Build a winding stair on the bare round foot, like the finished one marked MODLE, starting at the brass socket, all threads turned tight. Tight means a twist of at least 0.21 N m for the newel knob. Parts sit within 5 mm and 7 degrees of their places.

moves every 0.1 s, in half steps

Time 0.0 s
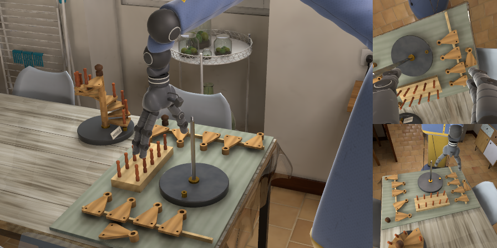C527 R478682579500600500429500429152t500408677i515590678m485590678e569565629

R501498497t500501500i500499500m500499500
R501488497t500509500i500491500m500491500e501488494
R501472497t500512500i500488500m500488500e506458481
R501440497t500511499i500489499m500489499e515438475
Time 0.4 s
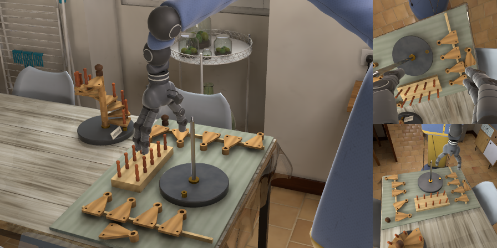C527 R478680579500600499429500429143t500416677i515582679m485582679e570560628

R499406496t500508499i500490499m500490499e521438478
R499386496t500507500i500489500m500489500e526438477
R501384497t500506500i500488500m500488500e525440476
R499404496t500506500i500488500m500488500e520442472
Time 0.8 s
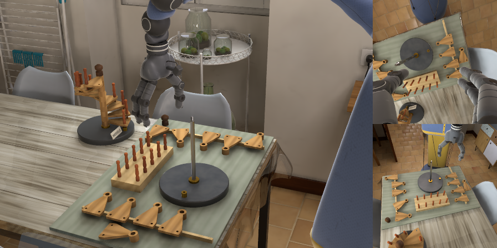C527 R478656579499600499429499429116t500427677i515566678m485566678e575546623

R499434496t500507500i500488500m500488500e516442467
R501464497t500508500i500488500m500488500e510458472
R501484497t500508500i500488500m500488500
Rt500509500i500488500m500488500
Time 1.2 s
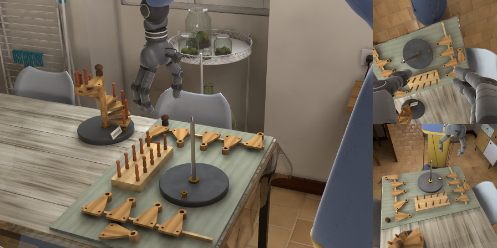C527 R478649579500600500429500429093t500436677i515552678m485552678e578537618

Rt500509500i500488500m500488500
Rt500510500i500488500m500488500
Rt500510500i500489500m500489500
Rt500510500i500495500m500495500
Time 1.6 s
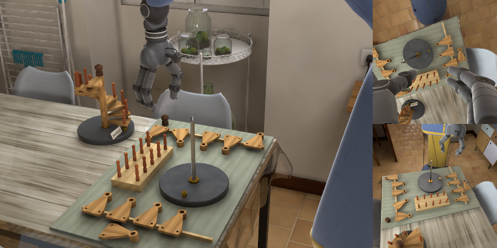C527 R478650579500600499429500429070t500447677i515540678m485540678e578537618

R500496493t500512500i500496500m500496500
R500496493t500512500
Rt500501500
Rt500507499i500492499m500492499
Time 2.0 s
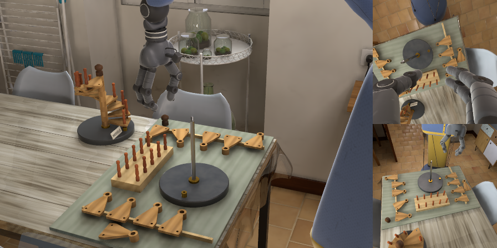C527 R478649578500600499429500429055t500459677i515536678m485536678e578537617

Rt500504500i500499500m500499500
Rt500510498i500495499m500495499
R499498496t500502500i500503500m500503500 B500494506
B501482520
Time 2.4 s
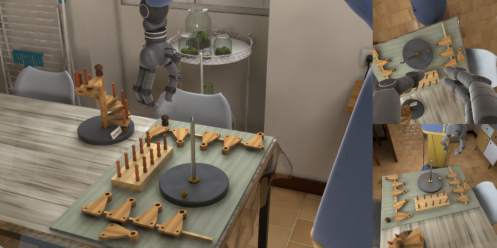C527 R477649577500600500430500428045t500465676i515533678m485533678e578537618

B503470534
B504465541
B503467537
B502479524
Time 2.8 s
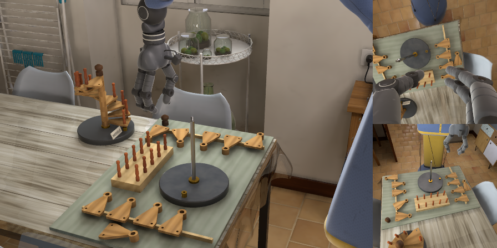C527 R477649573500600499437500422049t500464676i515535678m485535678e572537622

hold
hold
hold
hold
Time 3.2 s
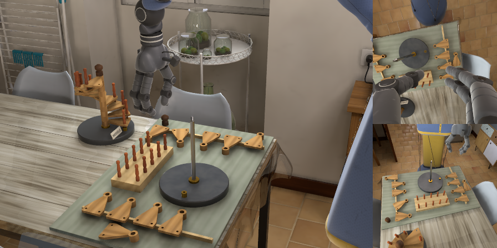C527 R475649570500600500439500421049t500464676i515535678m485535678e570537622

hold
hold
hold
hold
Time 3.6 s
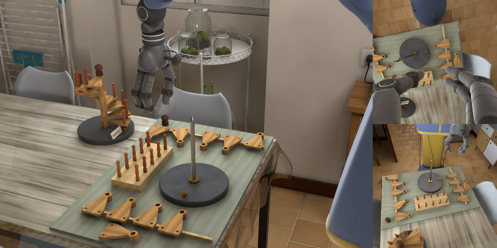C527 R476649572500600499439500421049t500464676i515535678m485535678e570537623

R495506496t500498500i500502500m500502500
R489516498500502500500
R479542498501510502500
R471568496502522503500
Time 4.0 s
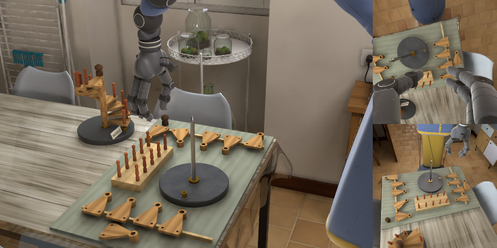C527 R474654572500600500436500423052t500462676i515536678m485536678e567540623

R463590496503542505500e451568507
R458600495503558508500e447576505
R459604494506568508500e444582500
R462602494507570510500e443584495
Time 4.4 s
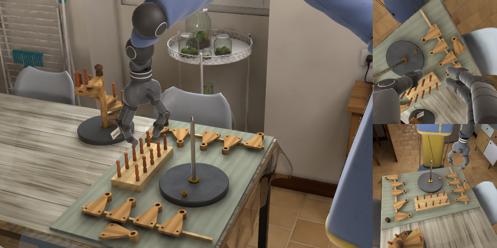C527 R465674572497600503412499452052t500462676i515537678m485537678e557555623

R462604494508570509500e439588486
R462606494509570506500e437590475
R462604494509570506500e439588467
R461606493509570506500e438592460
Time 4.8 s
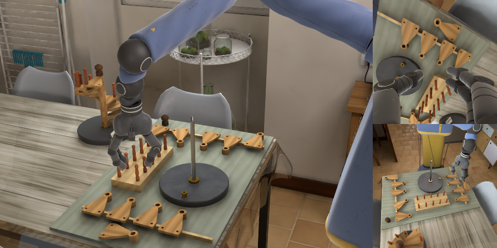C527 R456699571498599511400497507052t500462676i515537678m485537678e544573619

R462604494511568505500e438596453
R465604495511566502500e441598446
R471592496508552502500e453588452
R475580495507536503500e464578462
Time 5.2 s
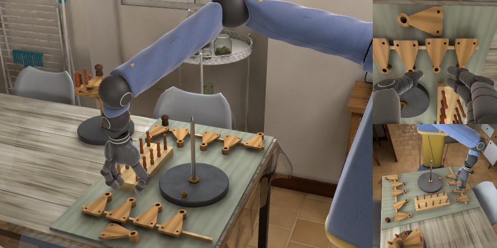C527 R449720571504599517412495547052t500462676i515537678m485537678e533591609

R482558498504520502500e476554473
R489540498
R496520498
R499510498501500502500
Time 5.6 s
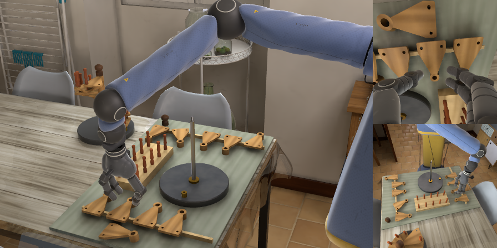C527 R447728571504598518415494552052t500462676i515537678m485537678e529599605

hold
hold
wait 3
R503498501
hold
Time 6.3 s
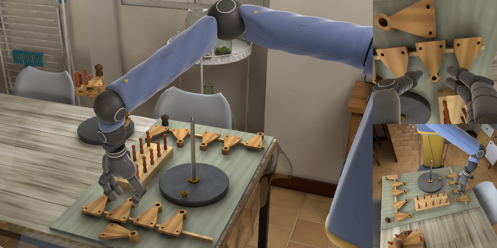C527 R447729571504598518415494552052t500462676i515537678m485537678e529600605

hold
hold
hold
R502496499
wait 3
R499506496502500499500
R501514494
